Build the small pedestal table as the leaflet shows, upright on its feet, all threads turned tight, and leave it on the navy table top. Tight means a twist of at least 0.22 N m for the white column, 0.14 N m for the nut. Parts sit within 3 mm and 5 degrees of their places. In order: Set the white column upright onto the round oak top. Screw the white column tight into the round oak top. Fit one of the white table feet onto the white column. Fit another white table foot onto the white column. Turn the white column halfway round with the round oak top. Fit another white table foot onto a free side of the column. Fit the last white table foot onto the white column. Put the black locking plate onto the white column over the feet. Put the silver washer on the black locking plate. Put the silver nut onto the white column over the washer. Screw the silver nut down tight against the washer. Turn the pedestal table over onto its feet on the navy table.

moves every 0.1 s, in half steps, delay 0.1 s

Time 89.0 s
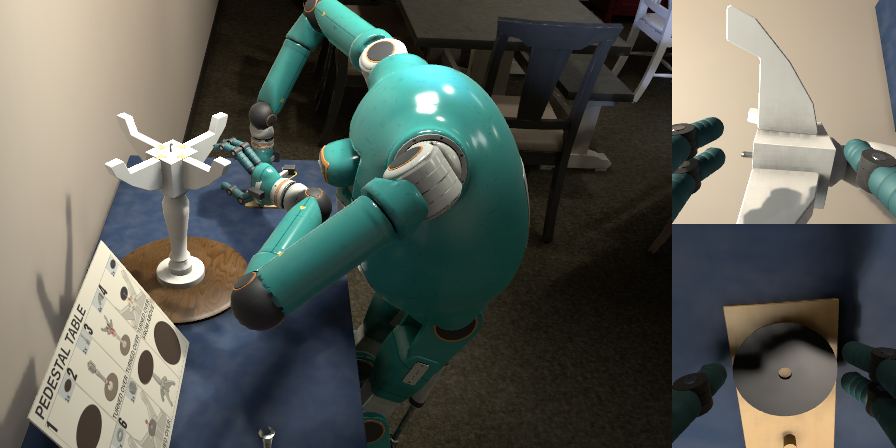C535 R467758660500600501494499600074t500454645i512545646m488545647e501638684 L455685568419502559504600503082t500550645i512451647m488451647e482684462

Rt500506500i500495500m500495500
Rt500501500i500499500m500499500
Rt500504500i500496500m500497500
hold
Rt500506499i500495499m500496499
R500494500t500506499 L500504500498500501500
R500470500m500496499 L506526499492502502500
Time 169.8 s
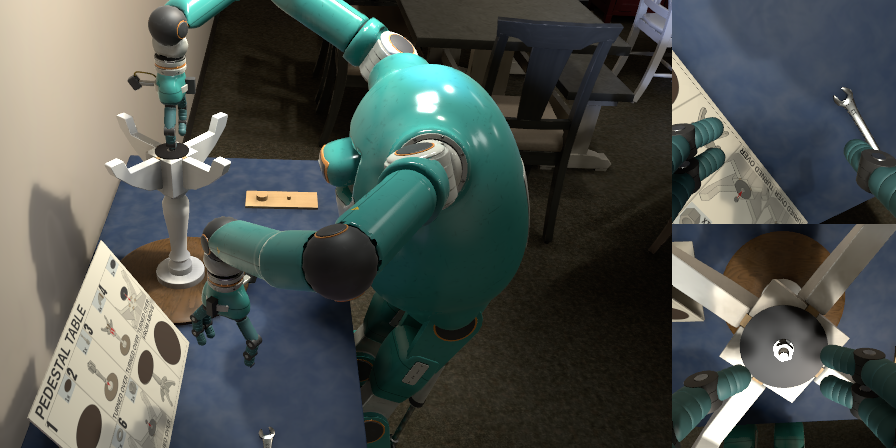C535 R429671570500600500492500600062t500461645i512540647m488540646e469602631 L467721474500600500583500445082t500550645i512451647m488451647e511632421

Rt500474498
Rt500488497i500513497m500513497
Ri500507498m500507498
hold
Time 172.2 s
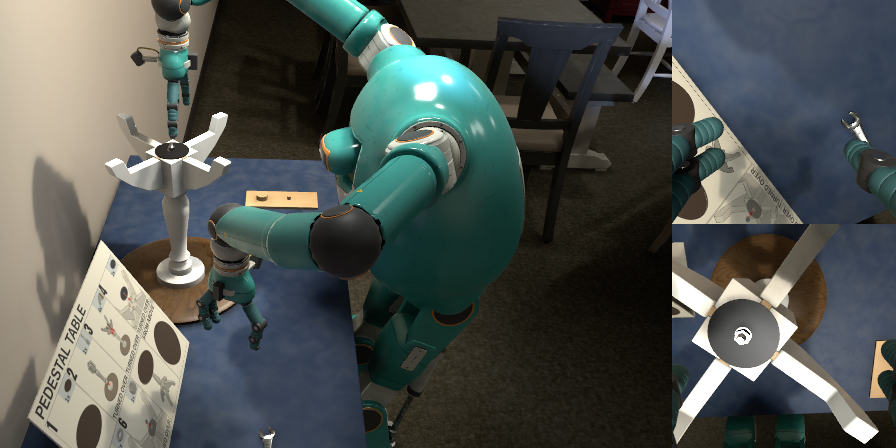C535 R429663582500600500491500600126t500425645i512574647m488574646e470598644 L469721487500600500584500446082t500550645i512451647m488451647e513631435

B498465506
B497465506
B497465505
B497466505
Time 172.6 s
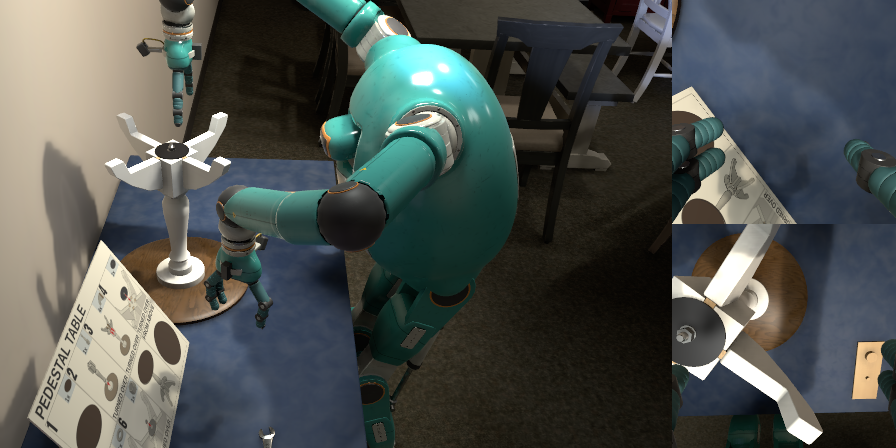C535 R429663594500600500489500599126t500425645i512574647m488574646e469598654 L470721500500600500585500447082t500550645i512451647m488451647e515631446

B497468505
B498472504
B498476503
B498480503
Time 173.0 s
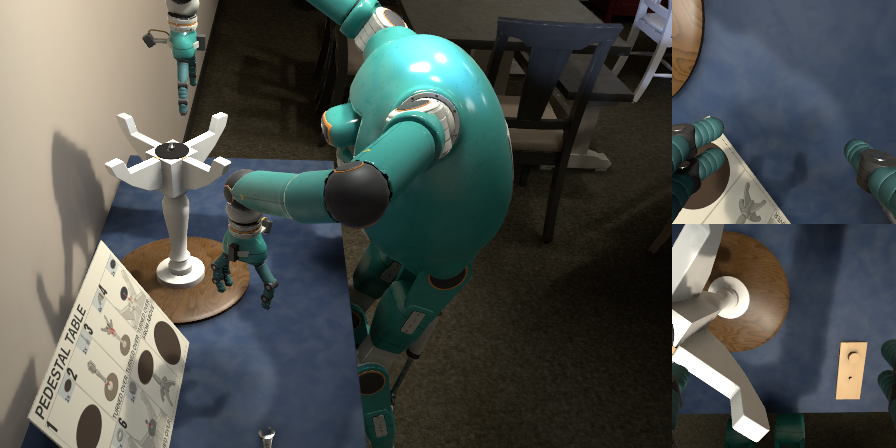C535 R429663607500600500488500599126t500425645i512574647m488574646e468598668 L471721512500600500586500449082t500550645i512451647m488451647e517631460

B499484503
B500490502
B500496501
hold
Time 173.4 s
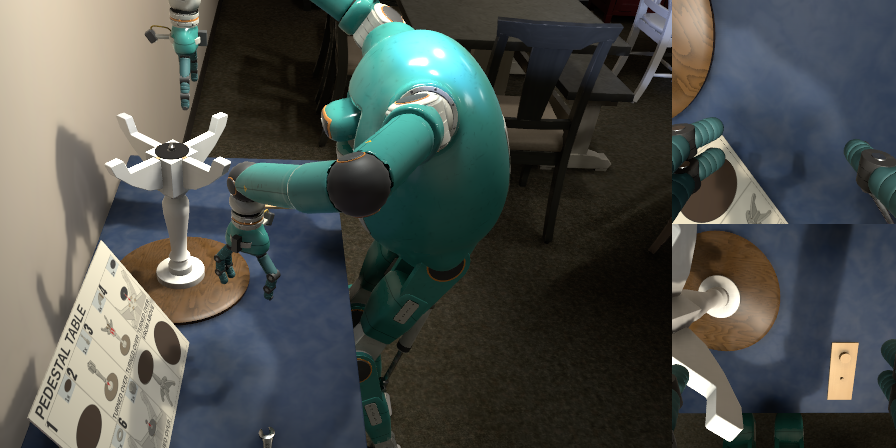C535 R428663612500600500487500599126t500425645i512574647m488574646e467598674 L472721518500600500586500449082t500550645i512451647m488451647e518631467

hold
hold
hold
R493504508504486512500t500503500i500498500m500497500 L493500499504514512500t500501500i500498500m500498500
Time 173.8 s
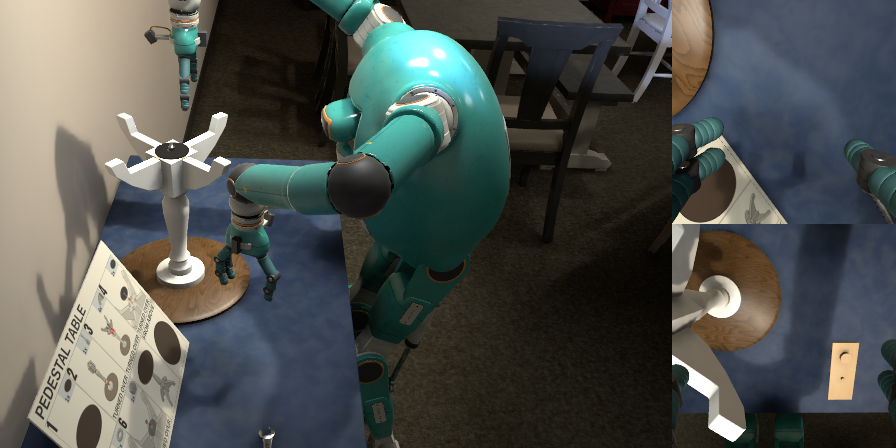C535 R429663611500600500487500599126t500425645i512574647m488574646e467598674 L472721517500600500586500449082t500550645i512451647m488451647e518631467

R488506515507468523500t500511500i500489500m500489500 L486502494506528524500
R483508524511454535500t500512500i500488500m500488500 L479500490508542537500
R478512532514442545500t500510500i500489500m500489500 L472498494513552547500
R476514532516436548500t500508500i500489500m500489500 L467492501518552556500
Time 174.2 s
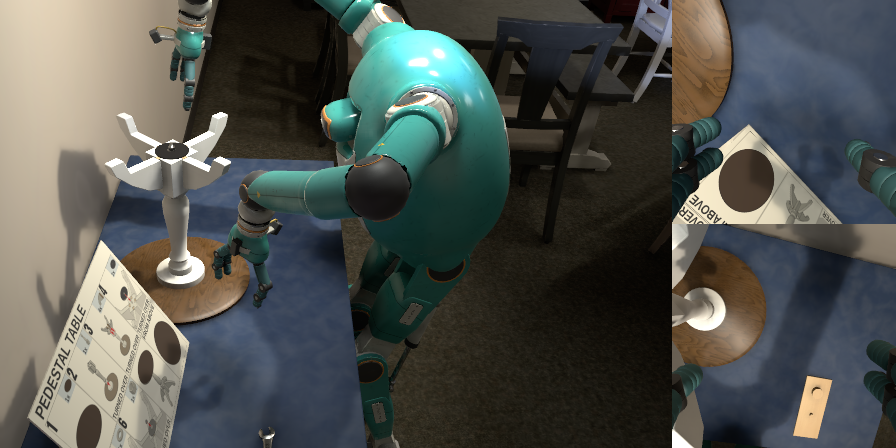C535 R425664615479598503462489592109t500436646i512562647m488562647e469597678 L467722516479598508569520430084t500551645i512450647m488450647e524630465

R476512528518434549500t500506500i500489500m500490500e522496552 L463488508524546560500
R479510520519434546500t500505500i500496500m500496500e520498548 L456484516536534558500
R481508512520434544500t500506500i500496500m500496500 L451480518549522556500
R483510506523434544500t500498500i500498500 L446478521553518556500
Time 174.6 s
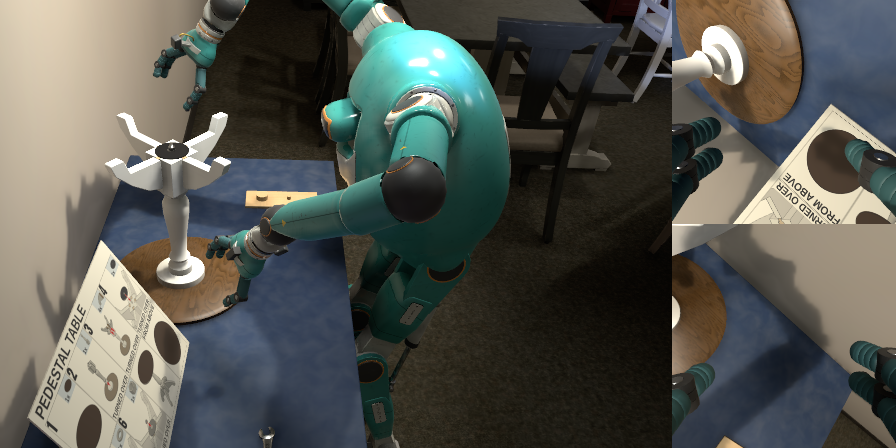C535 R419667620442581493430454555091t500445646i512553647m488553647e475597692 L456717520444570544524564427084t500551645i512449647m488449647e538630462

R486512503526434545500t500506501i500491500m500490500 L443480525552522557500
R488512499530434545500t500503500i500499500m500499500 L448480529538530561500
R490514498533436546500t500507500i500496500m500496500e508524537 L455482534521536568500
R493518499535440547500t500501499i500503500m500503500e506528533 L458486537504540570500e438570516
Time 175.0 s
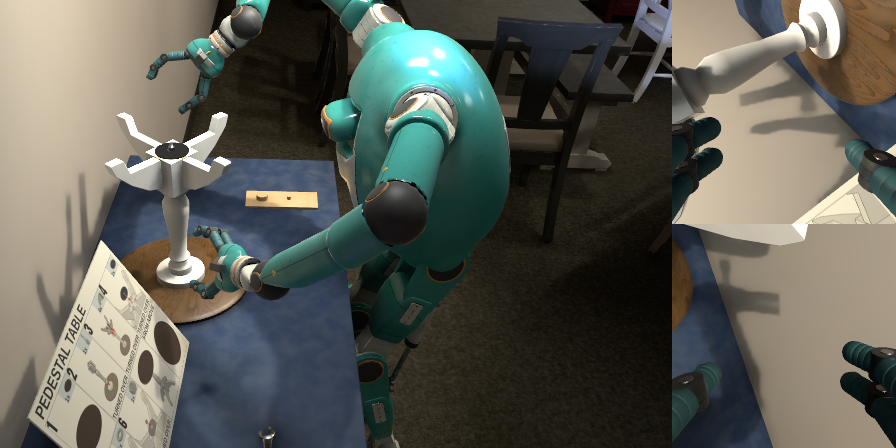C535 R416669620426563477434426512083t500448646i512548647m488548647e476601699 L446713526435530569482583447084t500551645i512449647m488449647e532639462

R496520500537442551500e503536532 L463490537493540569500e436562524
R496522502540446551500m500503500 L464488534488542569500e439554529
R498536505544450551500 L467496533485542566500e434552534
R498534505544454556500 L465490532482542565500
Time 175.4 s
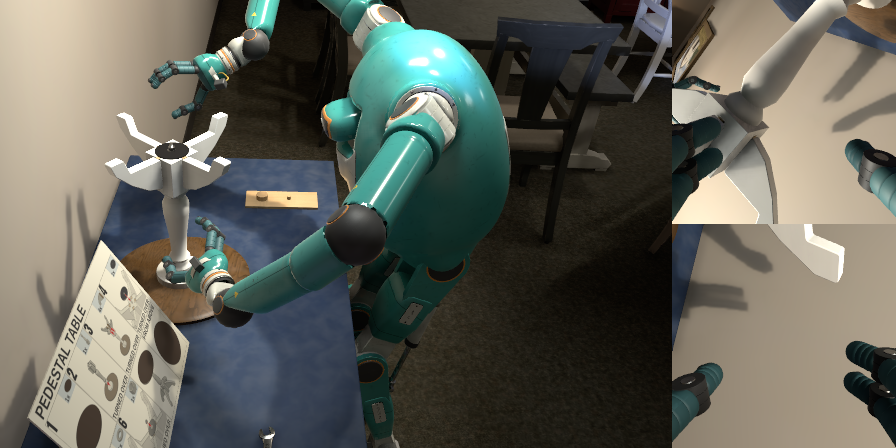C535 R415673620419543459470411465084t500449646i512550647m488550647e477608705 L438710534452503588428556458084t500551645i512449647m488449647e518653467

R498532505544458560500 L464486534483544563500
R498534505545462562500 L466486542485544559500
R498536505546466564500e487544500 L467486550486538552500
R503534501544468568500e483544493 L478490554491524531500
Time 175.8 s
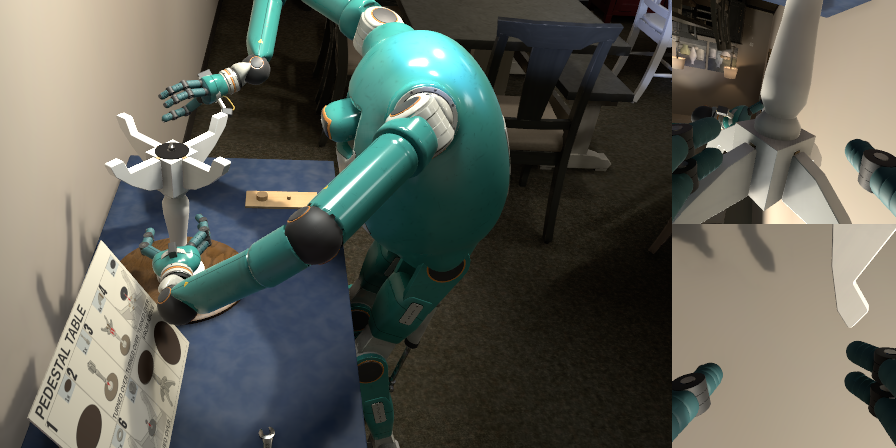C535 R415681621419522446524428435084t500449646i512550647m488550647e475619709 L431707543483499598402511483084t500551645i512449647m488449647e502662477

R506532495540470569500e485560501 L488494551497510513500
R509534491537472571500 L497502533499500503500
R511528490534474575500
R513524486530476577500
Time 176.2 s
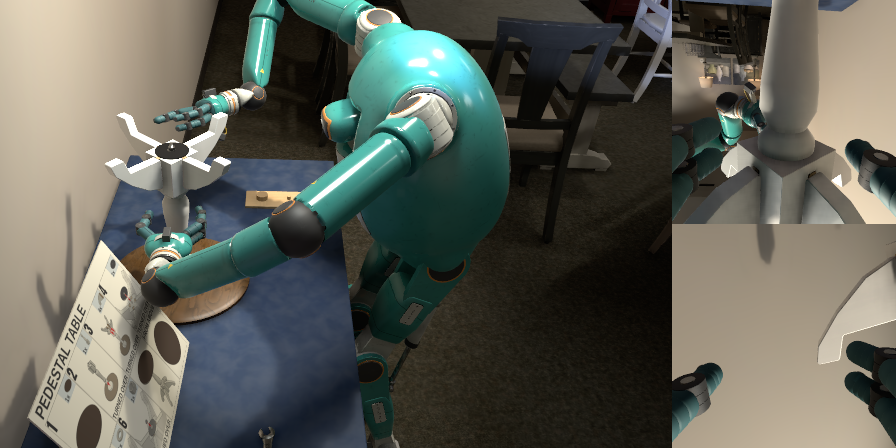C535 R416688620428496431569482430085t500449646i512550647m488550647e471634708 L429706552490500599401500490084t500551645i512449647m488449647e495663483

R517528480528476576500
R519528479526476577500e485562479
R519530479523478580500e484558472
R519534479523482580500e481552463
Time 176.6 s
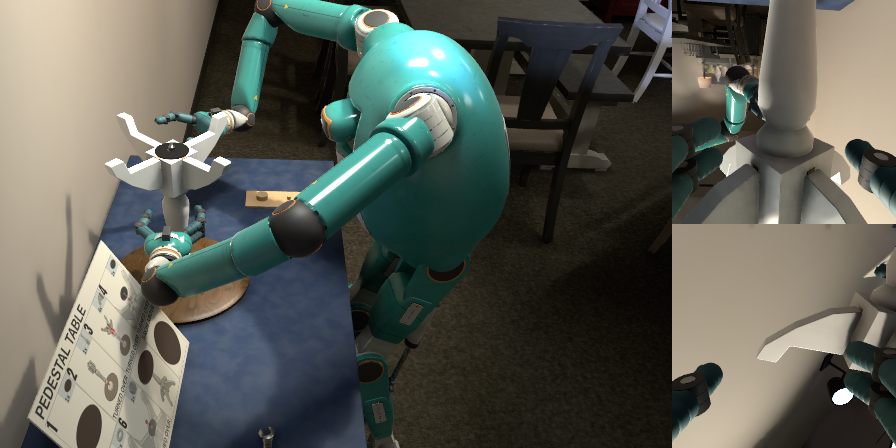C535 R421694616450475417573540444085t500449646i512550647m488550647e467647703 L429706552490500599401500490084t500551645i512449647m488449647e496663483

R517536480523484580500e481546458
R513540482521486581500e484544456
R511544481521488581500e487544457
R504546482521492581500e490542458
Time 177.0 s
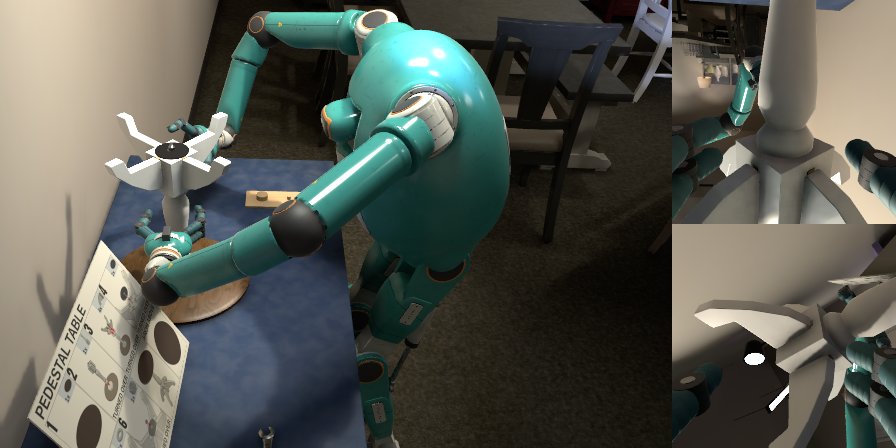C535 R424702612475468409544580460085t500449646i512550647m488550647e464655696 L429706552490500599401500490084t500551645i512449647m488449647e496663483

R503550483521496581500e491540460
R498552483520500582500e493538461
R496554484518500583500
R494554483516502584500
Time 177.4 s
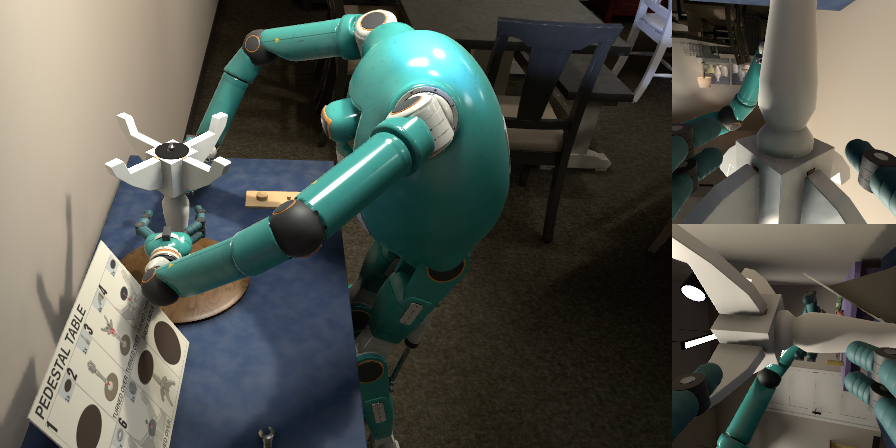C535 R425713608496474403487596475085t500449646i512550647m488550647e462664687 L429706552490500599401500490084t500551645i512449647m488449647e496663483

R493554481513502583500
R494554480512502584500
R495554478510504585500
R496554475507504584500
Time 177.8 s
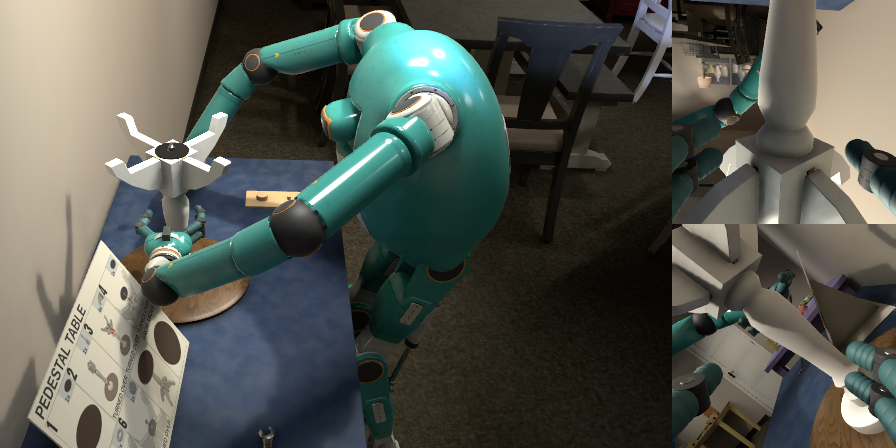C535 R424726604507486401431571485085t500449646i512550647m488550647e462673678 L429706552490500599401500490084t500551645i512449647m488449647e496663483

R499552471505502585500
R502550465504502581500
R502546456504502574500
R505530448503502550500
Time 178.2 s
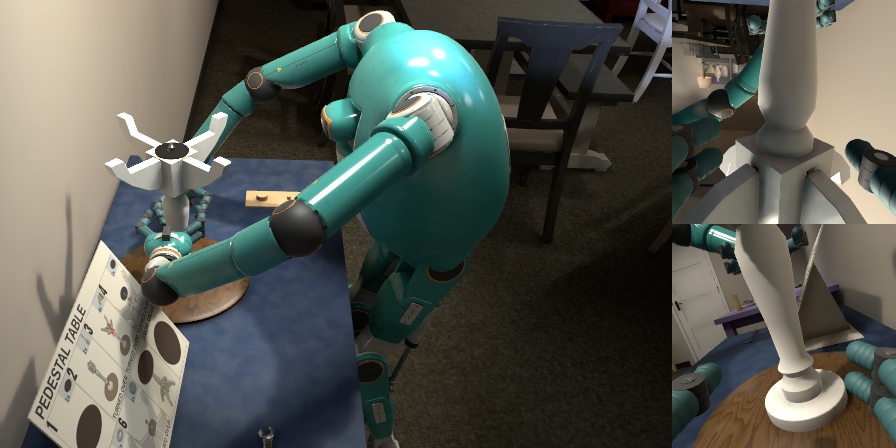C535 R425739596510498401401511489085t500449646i512550647m488550647e466684667 L429706552490500599401500490084t500551645i512449647m488449647e496663483

R504512446501500524500
R502504465
hold
hold
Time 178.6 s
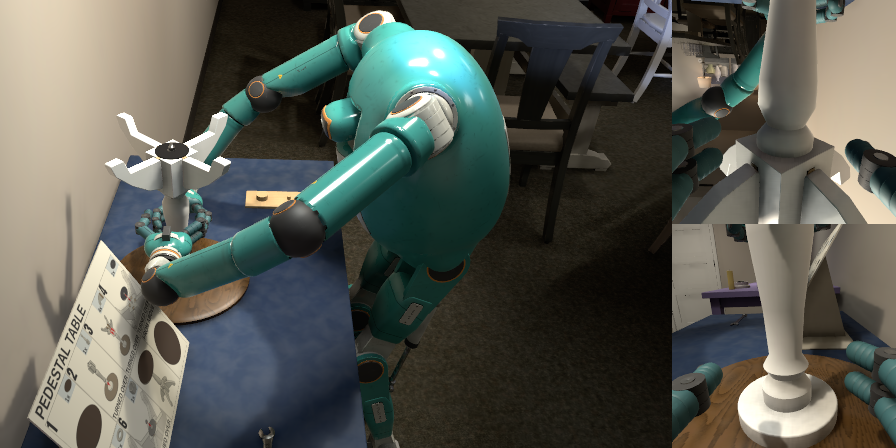C535 R425741588511500401401500489085t500449646i512550647m488550647e466685663 L429706552490500599401500490084t500551645i512449647m488449647e496663483

hold
hold
R502502474t500506500i500496500m500496500 L495496525500502500500t500494500i500505500m500504500
R506502445500502500500 L488492551
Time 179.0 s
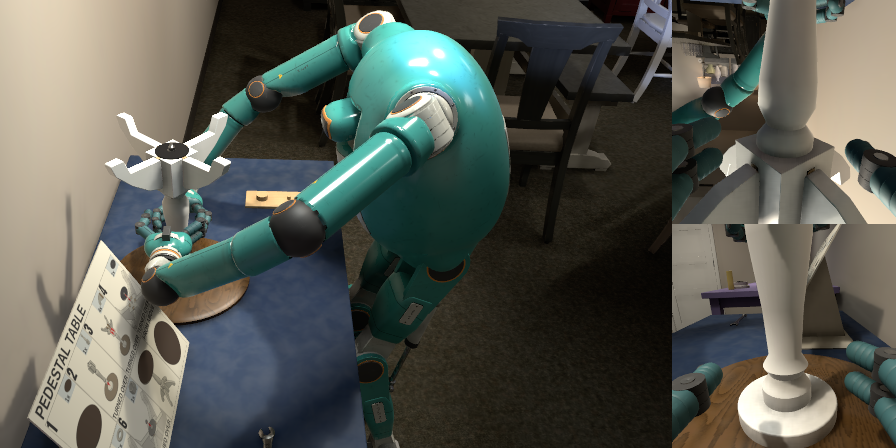C535 R425741588510500401401500490084t500449646i512550647m488550647e466685663 L429706552490500599401500490084t500551645i512450647m488449647e496663483

R508500428m500496500 L488494569i500505500m500504500
R509500426i500496500m500496500 L493498573i500505500m500505500e480500522
R509500430501500502500i500496500m500495500 L493500569i500505500m500505500e480500522
R506500441t500501500i500496500 L493500560i500505500m500505500e483504520
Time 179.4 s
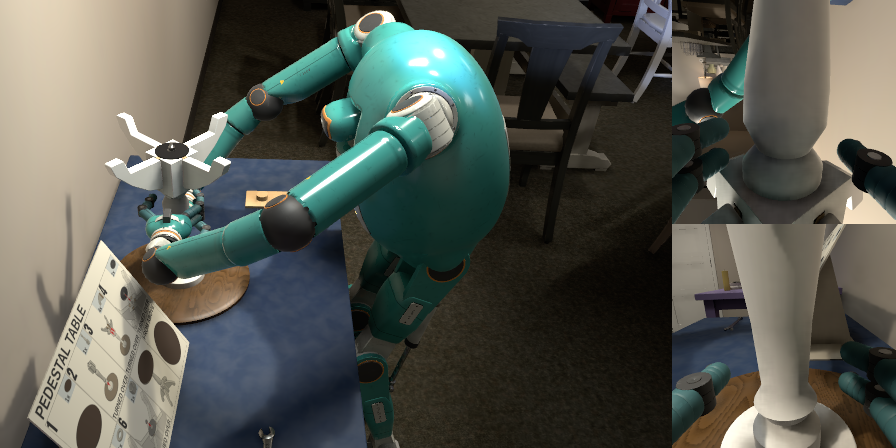C535 R427741570510500400400500490073t500454646i512545647m488544647e468687651 L426705569491500600400500491072t500545645i512457647m488456647e490664489

R503500453t500502500i500496500m500495500 L497502547t500498500i500505500m500505500e488506515
R504500464t500503500i500496500m500495500 L498498535t500495500i500505500m500505500
R503500476t500504500i500495500m500495500 L497500524i500505500m500505500
R502500486t500505500i500495500m500495500 L498500514t500495500i500505500m500505500
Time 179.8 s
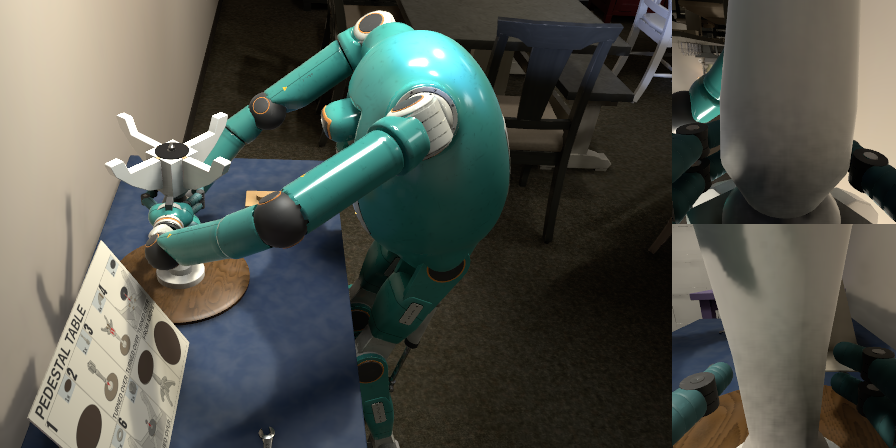C535 R428741563510500400400500490067t500456646i512541647m488540647e470689645 L426705577491500600400500491064t500542645i512462647m488461647e488664491

R501500493t500505500i500495500m500495500 L499500507t500495500i500505500m500505500
R500500496t500505500i500495500m500495500 L500500504t500495500i500505500m500505500
R500500496t500505500i500495500m500495500 L499500503t500495500i500505500m500505500
Rt500505500i500494500m500495500 L499500503t500495500i500505500m500505500
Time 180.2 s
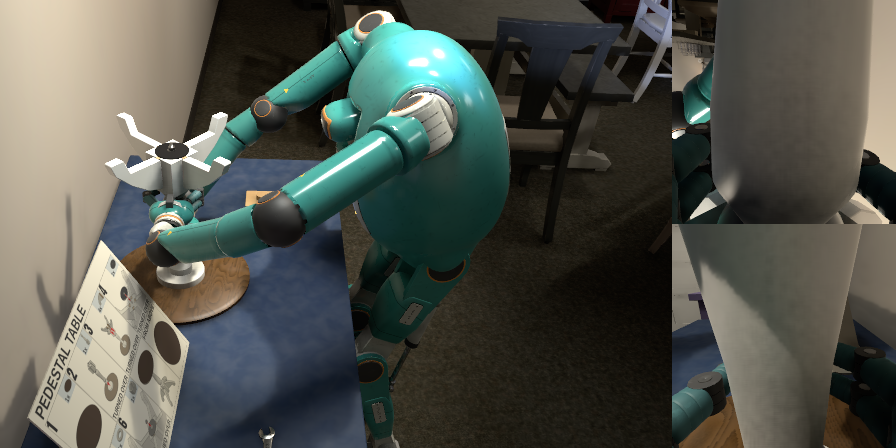C535 R428741561510500400400500490055t500462646i512535647m488534647e471689643 L426705579490500600400500490053t500537645i512467647m488466647e488665492

Rt500505500i500494500m500495500 Lt500495500i500505500m500505500
Rt500505500i500494500m500494500 Lt500495500i500505500m500506500
R501500497t500505500i500494500m500494500 Lt500495500i500505500m500506500
Rt500505500i500494500m500494500 L501500502t500495500i500505500m500506500
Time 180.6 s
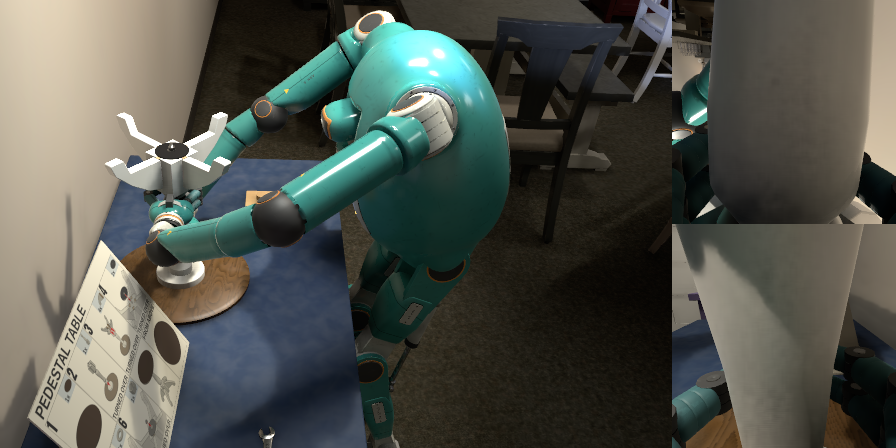C535 R428741561510500400400500490043t500468646i512528647m488528647e471690643 L426705579490500600400500490041t500531645i512473647m488472647e488665492

Rt500505500i500494500m500494500 Lt500496500i500505500m500506500
Rt500506500i500494500m500494500 Lt500496500i500505500m500506500
Rt500506500i500494500m500494500 Lt500496500i500505500m500506500
Rt500505500i500494500m500494500 L498500501t500496500i500505500m500506500
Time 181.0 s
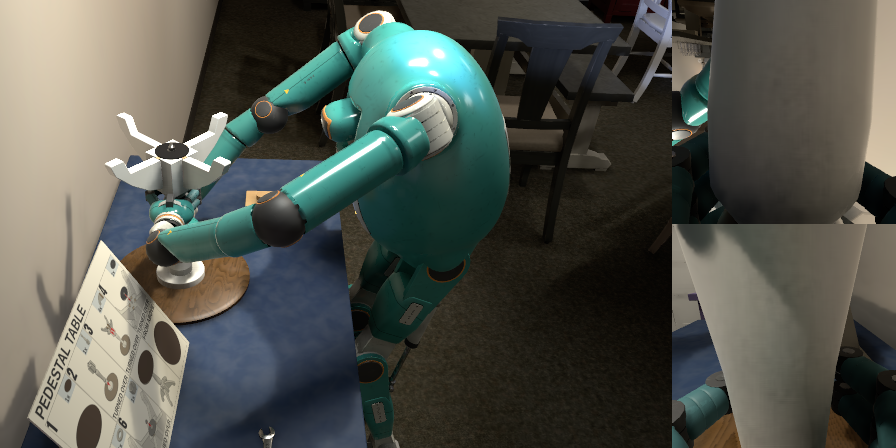C535 R428741560510500400400500490029t500475646i512521647m488521647e471690642 L426705579490500600400500490029t500526645i512479647m488479647e488665492

Rt500505500i500494500m500494500 Lt500496500i500505500m500506500
Rt500505500i500494500m500494500 Lt500496500i500505500m500506500
R499500498t500505500i500494500m500494500 Lt500496500i500505500m500506500
Rt500505500i500494500m500494500 Lt500496501i500505500m500506500
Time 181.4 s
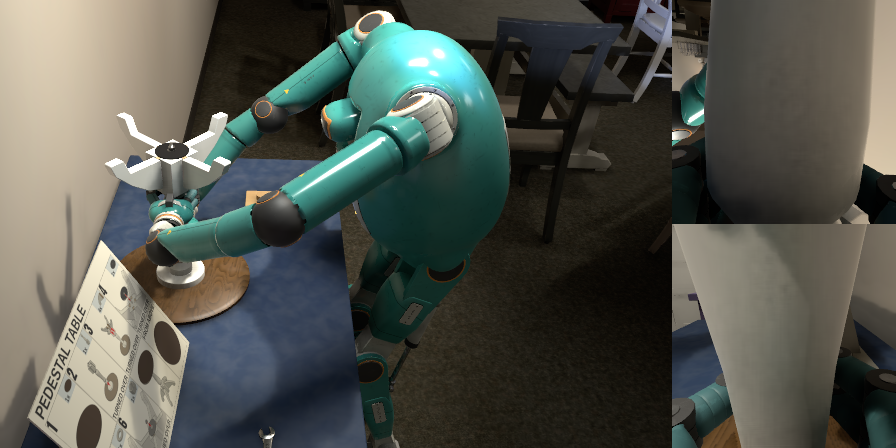C535 R428741560510500400400500490016t500481646i512514647m488514647e471690642 L425705579490500600400500490018t500521645i512484647m488486647e488665492

Rt500505500i500494500m500494500 Lt500496501i500505500m500506500
Rt500505500i500493500m500494500 Lt500495500i500505500m500501499
Rt500505500i500494500m500494500 L500500500t500494500i500505500m500500499
Rt500505500i500496499 Lt500494500i500506500
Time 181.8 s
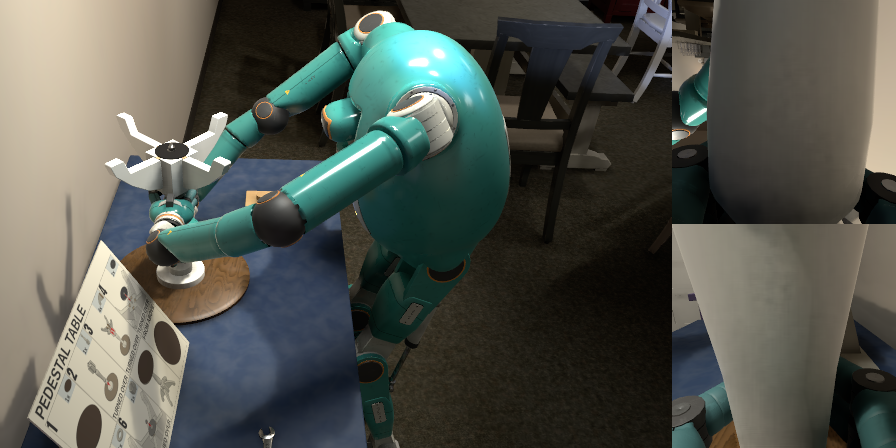C535 R428741560510500400400500490003t500487646i512507647m488507647e472690642 L426705579490500600400500490008t500515646i512490647m488490647e488665492

Rt500505500m500498499 Lt500494500i500505500
R500496500t500505500 L500496500t500494500i500501500
R500494500t500504498i500496498m500496498 L500492500t500498499i500502499
R501494502t500511494i500491496m500491496 L498482501t500494497i500507497m500505498
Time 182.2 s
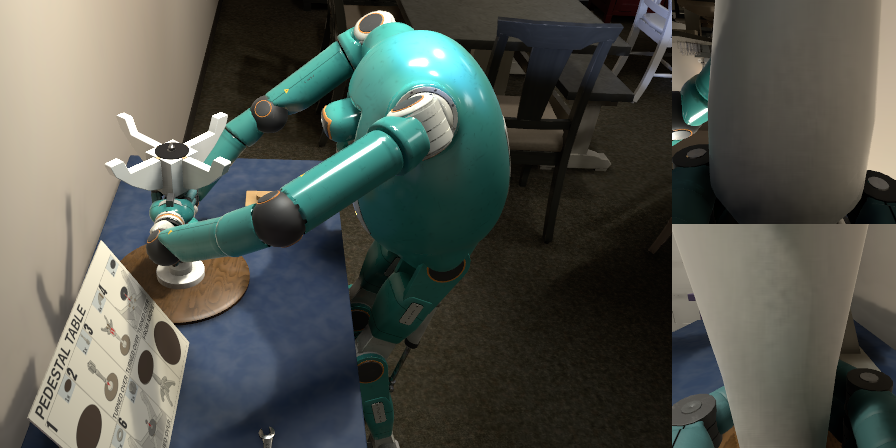C535 R428741560510500400400500490000t500493646i512504646m488504646e471689642 L426704579490500600400500490000t500508646i512494647m488489646e488665492

R503496501t500518489i500485492m500485492 L498472501t500487492i500512494m500512495
R505492502500500496500t500516490i500487493m500487493 L497454499500500496500t500484491i500514493m500514494
R517488503502500486500t500509496i500493497m500493497 L493436499501500488500t500483490i500513493m500514494
R530482505503500476500t500502499i500498499m500498499 L492426502498500479500t500482490i500513493m500514494
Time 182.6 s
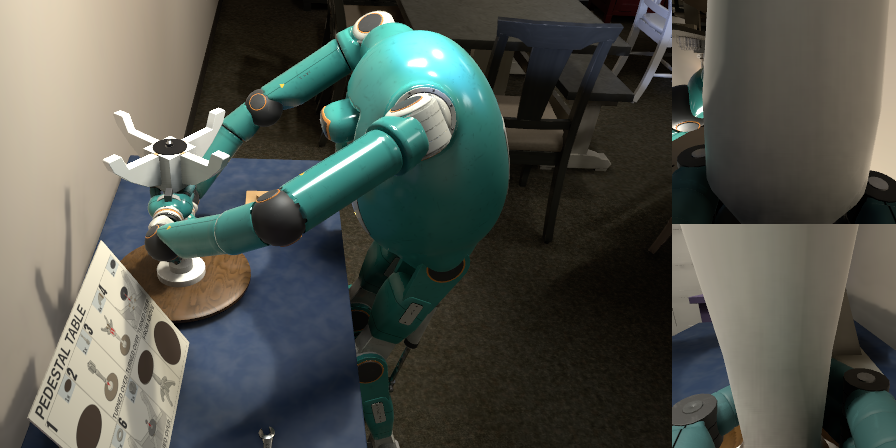C535 R428739560510500400400503490000t500496643i512501645m488501645e468687646 L425699579490499600401503490000t500505643i512499644m488493644e488663490

R542478508504500469500t500498501i500500501m500499501e469452550 L490432503497500468500t500482490i500513493
R549462508505500461500t500503498i500496499m500495499 L488442499500500460500
R561456509505500453500t500513494i500489495m500488495 L487454496500500453500e488454504
R566450506505500448500t500520488i500483491m500482490 L487464496499500449500e486456507
